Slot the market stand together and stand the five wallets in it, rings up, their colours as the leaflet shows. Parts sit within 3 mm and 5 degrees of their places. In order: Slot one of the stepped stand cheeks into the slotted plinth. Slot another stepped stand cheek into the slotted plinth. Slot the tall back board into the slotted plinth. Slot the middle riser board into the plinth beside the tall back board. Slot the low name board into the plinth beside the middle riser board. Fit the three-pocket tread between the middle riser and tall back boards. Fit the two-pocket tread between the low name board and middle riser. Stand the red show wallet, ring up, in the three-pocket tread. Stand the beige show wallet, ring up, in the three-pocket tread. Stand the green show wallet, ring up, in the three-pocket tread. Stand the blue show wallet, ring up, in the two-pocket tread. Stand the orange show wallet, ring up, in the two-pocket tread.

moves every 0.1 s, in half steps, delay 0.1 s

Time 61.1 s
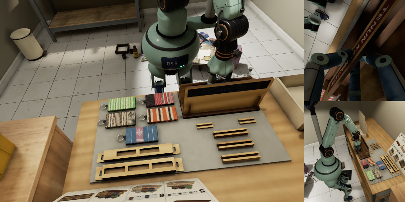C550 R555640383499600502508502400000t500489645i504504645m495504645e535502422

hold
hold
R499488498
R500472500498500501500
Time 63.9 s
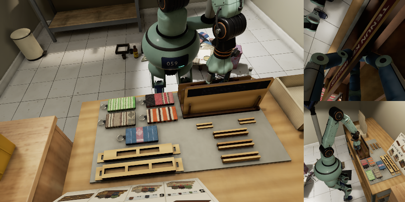C550 R554640384500600500508500400000t500489645i505504645m495504645e534501423

R499512498
R500512500
R500510500
R500508500
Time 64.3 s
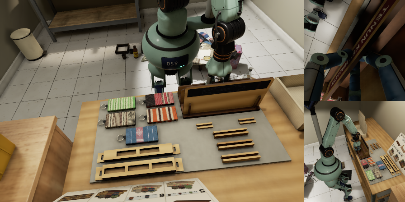C550 R553643384500600500508500400000t500489645i505504645m495504645e535502421

hold
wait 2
Rt500513493i484490489m516490489
R501500497t500499500i499500500m501500500
Rt500498500i502501500m498501500
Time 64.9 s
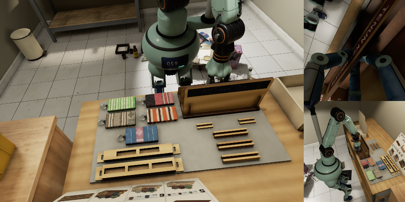C550 R553643384500600500508500400000t500489646i505505645m495504646e535503420

R501500497t500497500i503502500m497502500
Rt500490500i510505500m489506500
Rt500487500i511505500m489506500
Rt500491500i510505500m490505500
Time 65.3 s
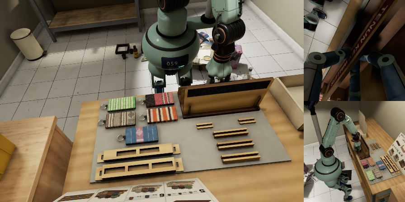C550 R554643383500600500508500400011t500483646i509507646m491507646e535503420

Rt500499500m494502500
R500496500t500497501i508504501m492503501
R500482500t500485501i517509501m483509501
R498466501t500473500i526514500m475514500
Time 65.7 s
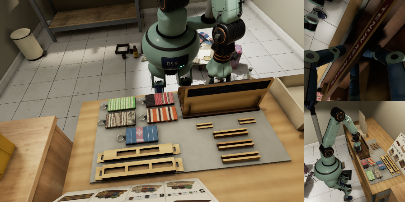C550 R554643383500600500508500400031t500475646i519512646m480512646e535503420

R496448502497500499500t500467500i530517500m470517500
R493434499493500499500
R478418490485500496500
R461406483476500491500
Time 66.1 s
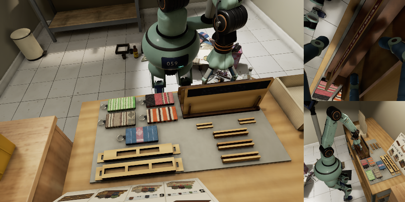C550 R553632383500600497508497400099t500441647i549529647m450529648e531497430

R444410473470500492500
R431420461467500495500
R424438451470500501500i501500500
R417452444470502503500
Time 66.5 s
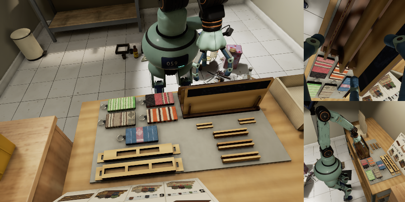C550 R541612376506597475507475403108t500438647i553531647m446531647e520489450

R411466436472502506500
R408480430476504511500
R411498427485504511500
R413510421492502512500
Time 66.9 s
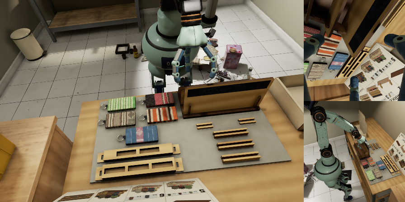C550 R523604362502590457507457410109t500438647i554531647m446531647e519488454

R414524419501502511500
R416534420510504508500
R420542418519502507500
R426550417526502503500
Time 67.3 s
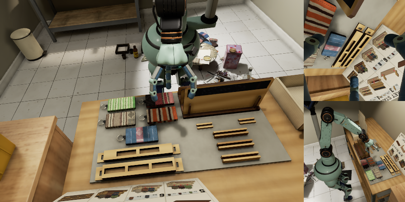C550 R504608345496590457509458410109t500438647i554531647m446531647e516493437

R432556419531502501500
R433562418538502500500
R439566420539502498500
R442568423540500495500
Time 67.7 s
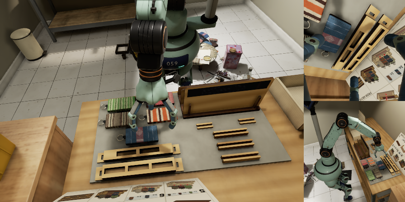C550 R489620328495598480508481402109t500438647i554531647m446531647e508508410

R452562434533500496500
R461554445525500497500
R473542460517500499500
R484528474508500498500
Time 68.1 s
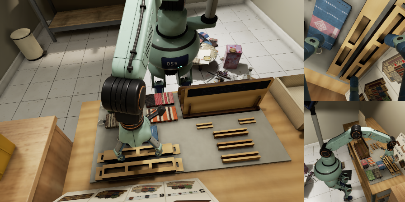C550 R478634314498600507508507401109t500438647i554531647m446531647e499538388

R494512487
hold
hold
hold
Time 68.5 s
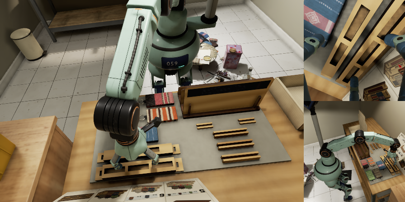C550 R476638311499599511508511401109t500438647i554531647m446531647e498548384

R499514498
R499526498
R500532500
R500528500
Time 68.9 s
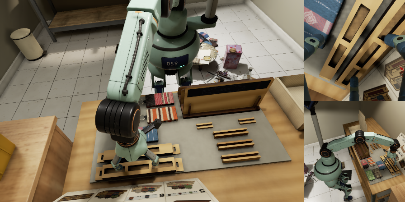C550 R476641311499599511508511401109t500438647i554531647m446531647e497549383

R500524500
R500518500
R500510500
hold
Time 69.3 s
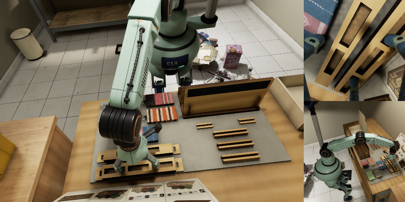C550 R476646311499599511508511401109t500438647i554531647m446531647e497552382

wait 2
Ri493496500m507496500
Rm509496500
hold
Ri494497500m507497499
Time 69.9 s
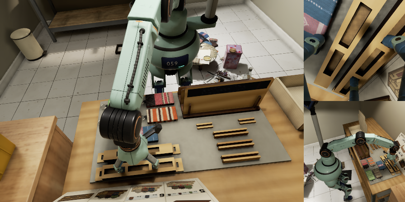C550 R476646311499599511508511401103t500438647i550529647m449528647e497552382

Ri491497500m509497499
Ri487496499m510497499
Ri485497499m512498499
R500500500501502502500i483497499m514498499
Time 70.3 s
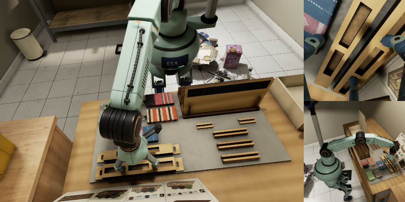C550 R476646311499599511508511401101t500437647i550527646m451527646e497552382

Ri481498499m516499499
R500500500500500500500
hold
hold
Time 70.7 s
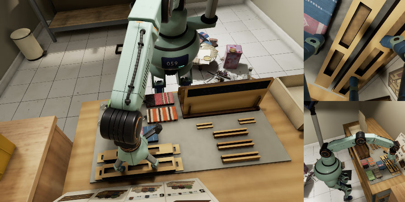C550 R476646311499599511507511401100t500437647i549527646m451527646e497552382

R500482500
R503462501
R518446516
R535436532
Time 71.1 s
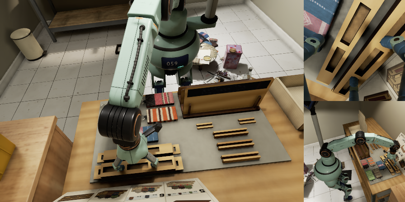C550 R476642311499599511507511401101t500437647i549527646m450527646e498550383

R551428549
R563428559
R570428565
R573432567
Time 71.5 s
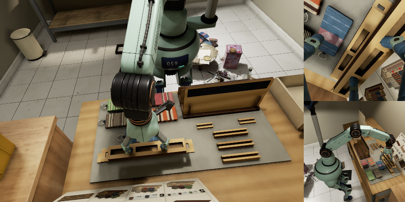C550 R486628321498599511507511401101t500437647i549527646m450527646e504530392

R574436569
R577438570504500500500
R579440569
R579444569
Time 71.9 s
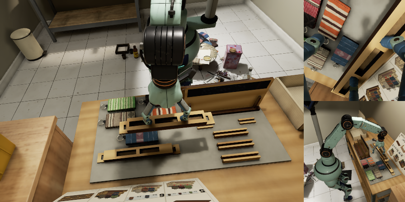C550 R503613336498599511507511401101t500437647i548527646m450527646e513511407

R580448569
R584452571
R586458572
R588464571
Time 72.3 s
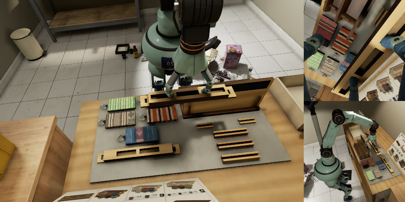C550 R520602351498599512507512401101t500437647i548527646m450527646e520500422

R593476572504502498500
R594492569
R590522562
R582552548502500499500
